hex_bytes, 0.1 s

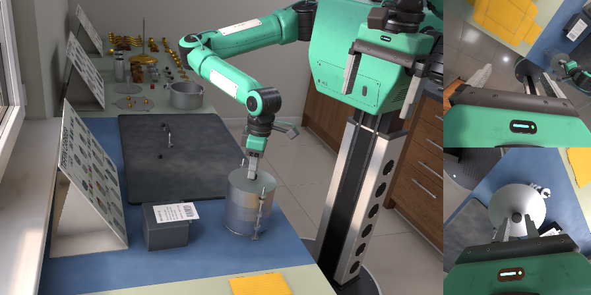R 147 563 973, 1 100 0, -22 0 -97, 34. L 295 217 667, 0 100 1, -60 -1 80, 110. Base. Camera 1504, 5 46 89, 99 -10 0

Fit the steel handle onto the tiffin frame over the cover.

75C7597A08047FA85CB1E800800800800800800000800800800
